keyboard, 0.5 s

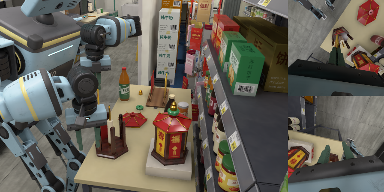R -159 460 591, 0 100 0, -95 0 -31, 39. L -180 397 878, 0 100 0, 96 0 26, 2. Base. Camera 701, 1 44 90, 100 -2 0

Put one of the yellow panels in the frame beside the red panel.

L> a6 f13 s15 x2
